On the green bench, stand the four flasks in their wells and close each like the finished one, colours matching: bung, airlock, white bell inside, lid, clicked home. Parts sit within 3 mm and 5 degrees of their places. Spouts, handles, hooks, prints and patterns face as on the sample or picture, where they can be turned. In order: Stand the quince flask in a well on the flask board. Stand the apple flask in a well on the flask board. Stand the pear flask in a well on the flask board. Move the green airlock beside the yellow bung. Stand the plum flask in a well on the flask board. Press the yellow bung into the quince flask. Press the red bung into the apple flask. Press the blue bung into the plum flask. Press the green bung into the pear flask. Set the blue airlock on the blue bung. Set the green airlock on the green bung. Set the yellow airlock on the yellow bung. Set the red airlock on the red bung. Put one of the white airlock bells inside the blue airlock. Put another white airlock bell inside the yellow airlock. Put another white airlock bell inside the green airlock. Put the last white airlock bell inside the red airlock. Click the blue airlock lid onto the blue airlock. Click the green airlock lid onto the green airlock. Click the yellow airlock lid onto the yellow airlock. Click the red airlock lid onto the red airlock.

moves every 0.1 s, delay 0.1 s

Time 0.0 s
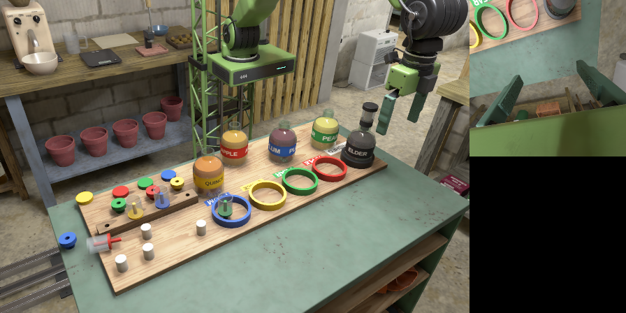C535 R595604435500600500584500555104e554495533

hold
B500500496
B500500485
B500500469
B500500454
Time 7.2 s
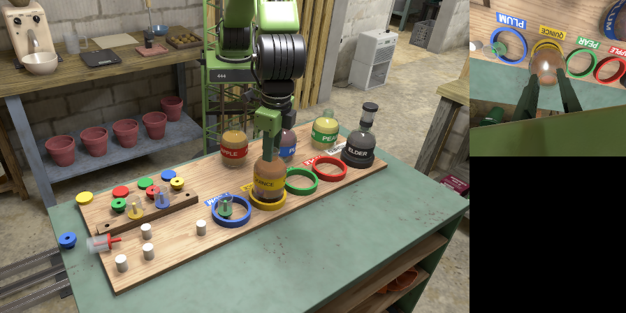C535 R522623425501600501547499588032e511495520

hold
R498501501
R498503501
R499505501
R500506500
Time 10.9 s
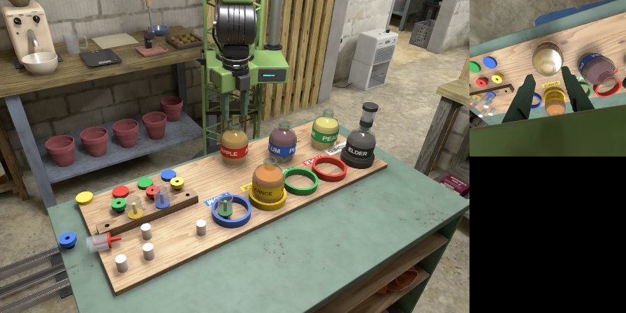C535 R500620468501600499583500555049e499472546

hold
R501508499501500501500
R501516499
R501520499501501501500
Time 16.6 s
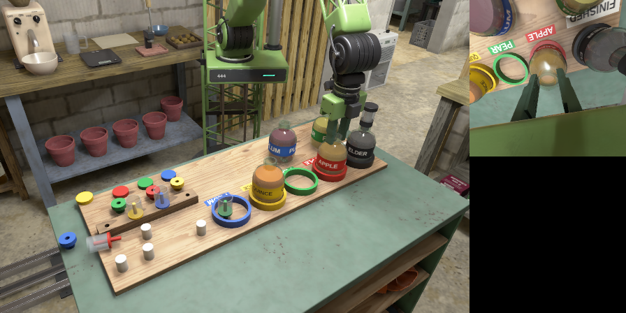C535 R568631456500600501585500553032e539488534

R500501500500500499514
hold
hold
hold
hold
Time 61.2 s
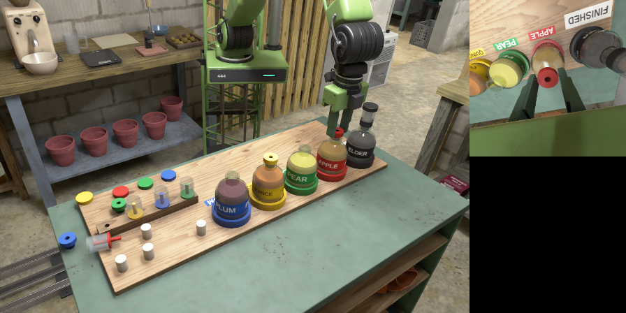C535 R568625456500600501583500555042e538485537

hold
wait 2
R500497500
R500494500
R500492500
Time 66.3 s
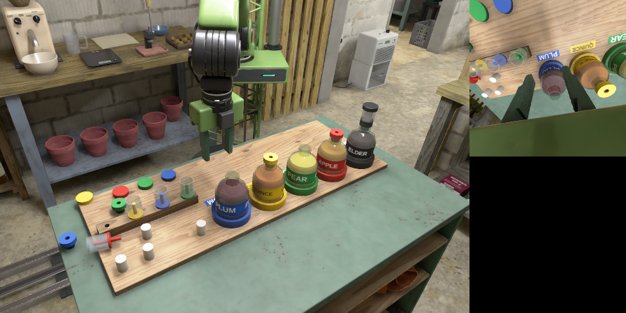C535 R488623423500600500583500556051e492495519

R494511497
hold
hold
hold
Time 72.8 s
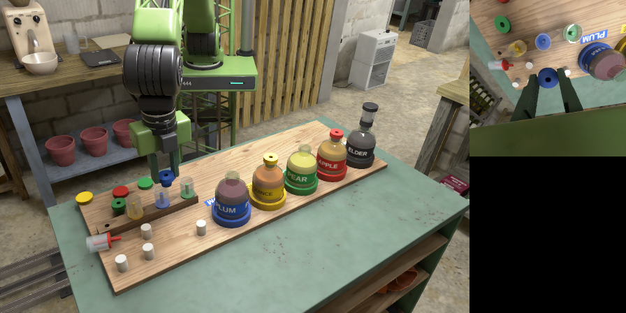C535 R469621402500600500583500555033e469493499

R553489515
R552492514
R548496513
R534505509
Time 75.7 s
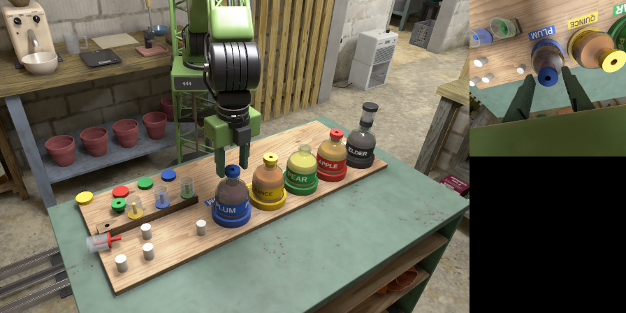C535 R499623411501600500583500555049e484492502

R500495500
R501498500500500500463
R501501500
R500503500
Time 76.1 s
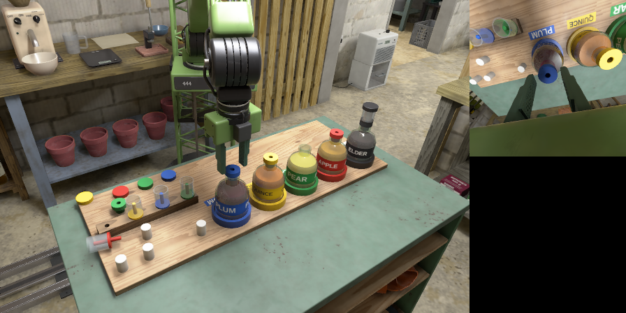C535 R500622410501600500583500555040e484491503

R500505500
R500507500
R500508500
R500508500
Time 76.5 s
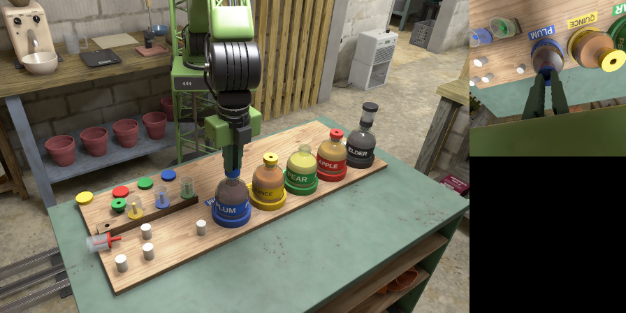C535 R500624411501600500583500555012e484491503

R500511500
R500515500
R500519499
R500523499
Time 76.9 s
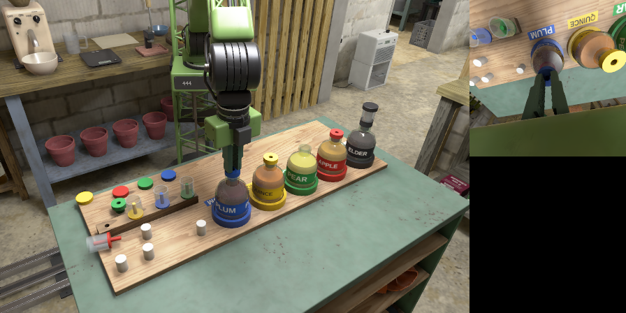C535 R500624411501600499583500555012e484492502

R500522499
R500518500
R500513500501500500500
R500507500
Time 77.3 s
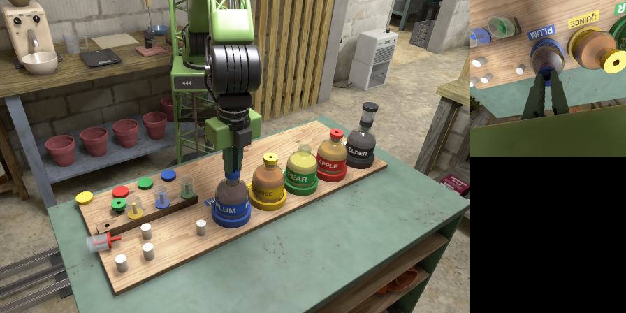C535 R500625410500600500583500555012e484492502

R500504500
R500503500
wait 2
R499493500500500500539
R497484500
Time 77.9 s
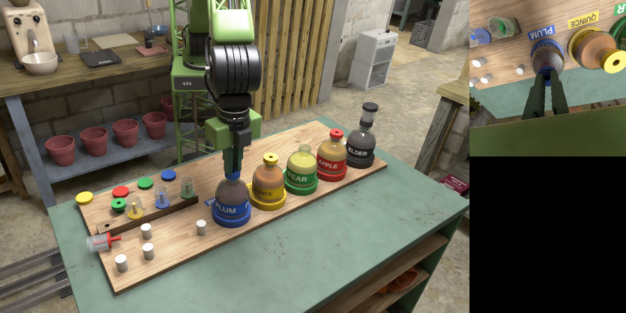C535 R500625410500600500583500555012e484492502

R489480501
R479485500
R465497500
R455507500
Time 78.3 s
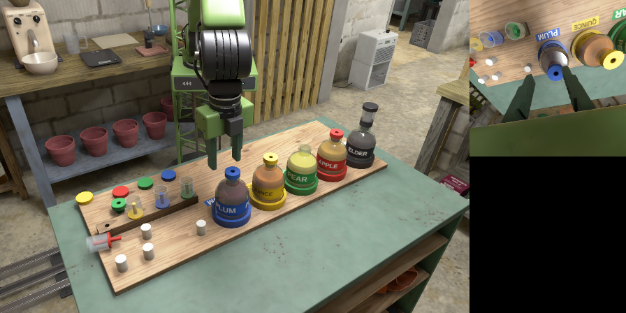C535 R493618410500600500583500556051e481489505

R451514500
R451516500
R451517501
R451517501
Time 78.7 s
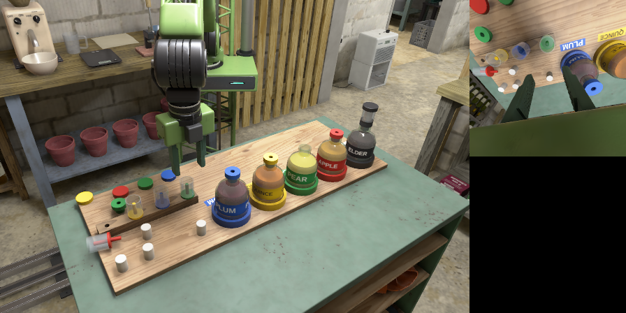C535 R472624410501600500583500555051e470490503

R451517501
R451517500
R451517500
R452518500
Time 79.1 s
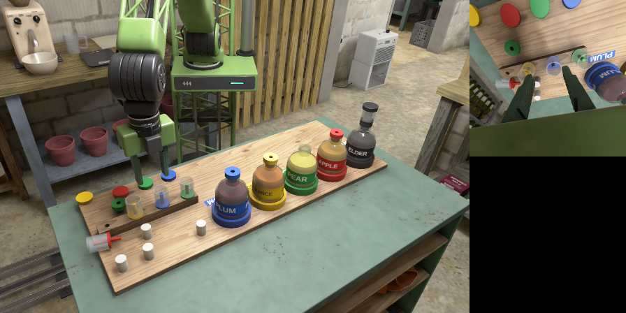C535 R451631410501600500583500555051e458493499

R455521500
R460523500
R473523501
R486520501
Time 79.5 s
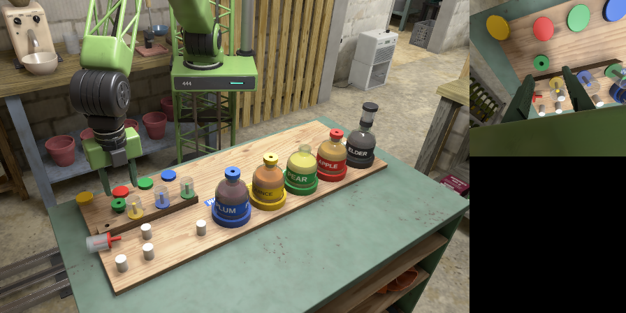C535 R433640410501600500583499555051e446498496

R496511500
hold
hold
hold
hold
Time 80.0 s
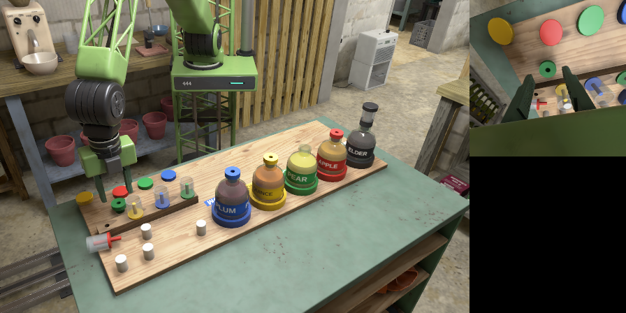C535 R431644410500600500583500555051e444501493

hold
R500510500
R500520500
R500521500
R501514500500500500491
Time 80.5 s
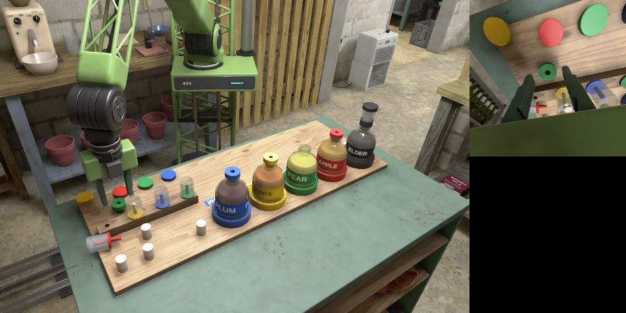C535 R431648410500600500583500555051e444504492

R501508501
R500507500
hold
hold
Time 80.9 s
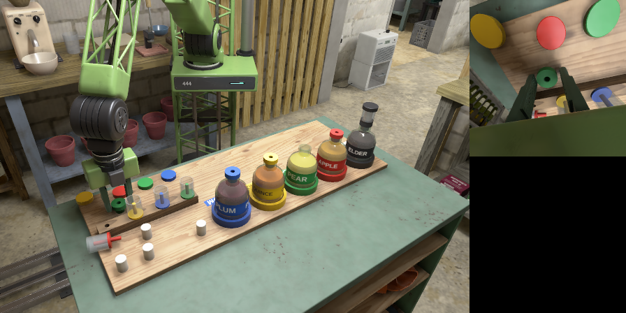C535 R431653411500600500583500555042e443506490

R500500500500500500460
R500500500500500500460
R500500500500500500465
hold
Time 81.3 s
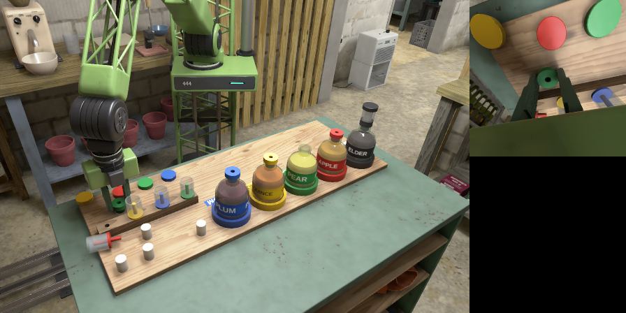C535 R431653411500600500583500555033e443506490

hold
hold
R500493500
R501485500
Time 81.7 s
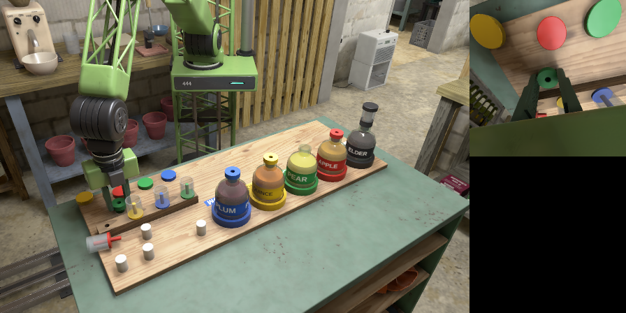C535 R431653411500600500583500555032e443506490

R504478502
R509476505
R522476511
R536479518
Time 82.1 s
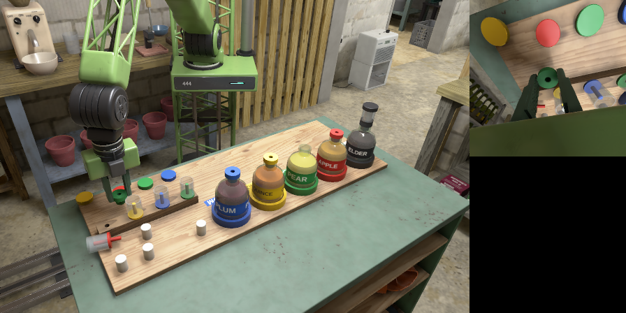C535 R433645411500600500583500555032e445501494

R545481521
R546482523
R546483523
R547483523
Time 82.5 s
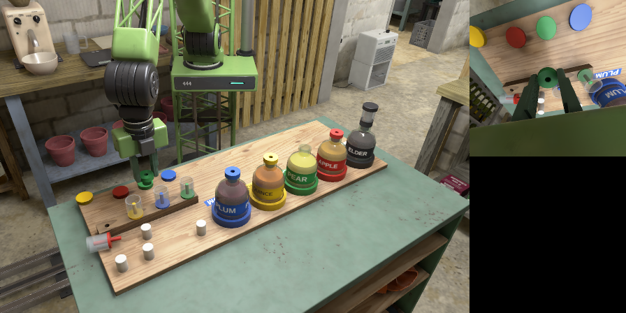C535 R450636420500600500583500555032e456491502

R548483521
R549484519
R550487517
R551487515
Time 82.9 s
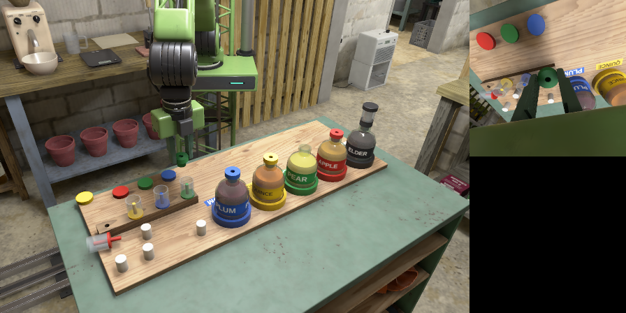C535 R471629429500600500583500555032e468483510

R552488514
R552489512
R553490509
R554492507
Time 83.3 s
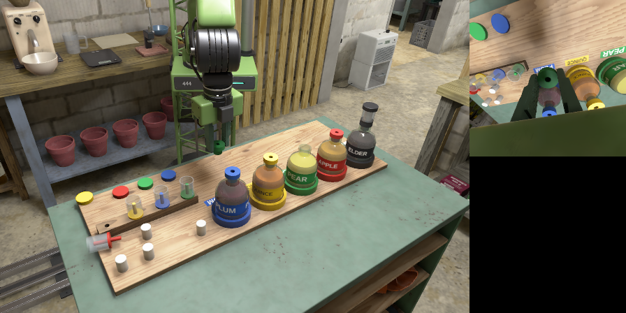C535 R493624436500600500583500555032e480479516

R554494505
R554494504
R554495504
R555495504
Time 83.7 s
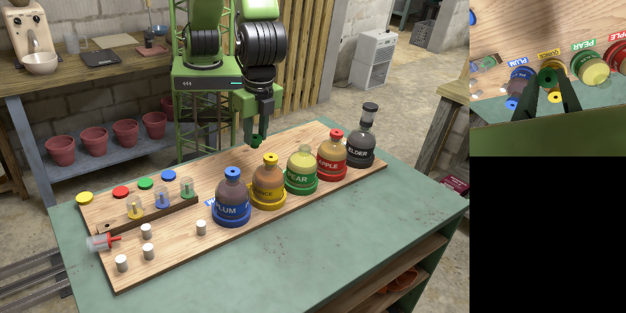C535 R516621438500600500583500555032e493478519

R554495503
R550496503
R538501503
R525506502
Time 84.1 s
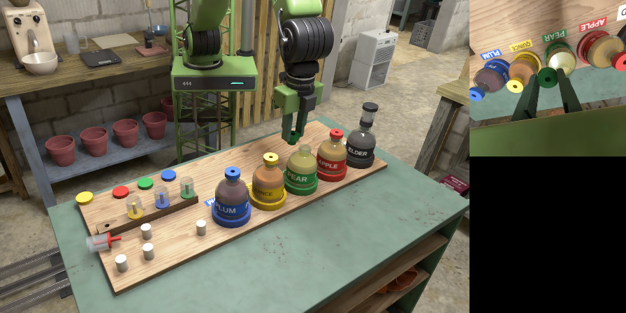C535 R538619440500600500583500555032e505480521

R512505500
hold
hold
hold
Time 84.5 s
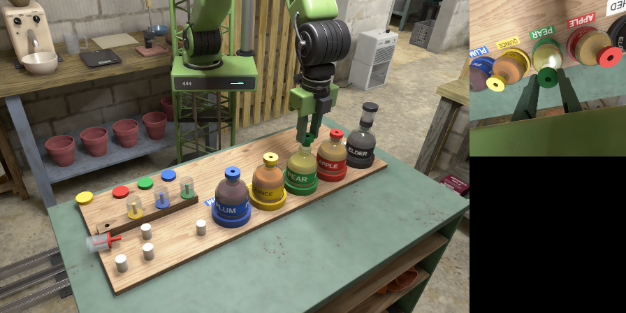C535 R545620441500600500583500555032e509482521

R500503500
R499505501
R499508501
R500508500
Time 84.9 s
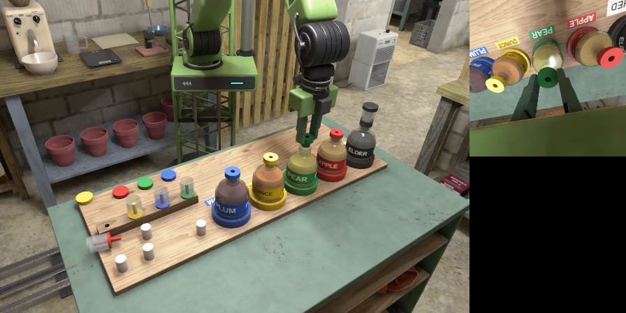C535 R545622441500600500583500555032e510482520

R500511500
R500512500
R500511500
hold
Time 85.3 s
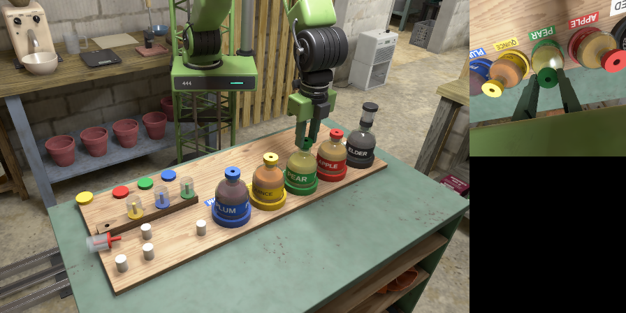C535 R545625441500600500583500555031e510484519

hold
R500503499
R500501499500500500517
hold
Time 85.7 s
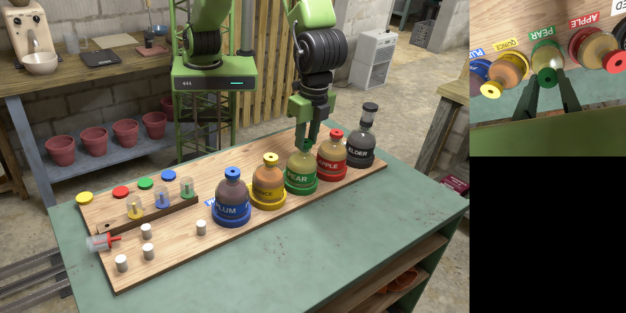C535 R545625441500600500583500555032e510484519

R500500500
hold
hold
hold
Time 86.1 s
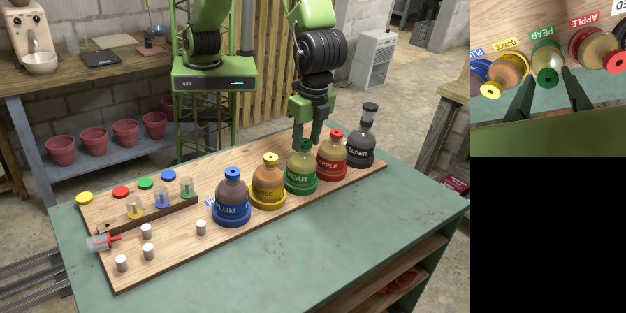C535 R545625441500600500583500555049e510484519

hold
hold
R501500500
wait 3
R500497500
R500494500
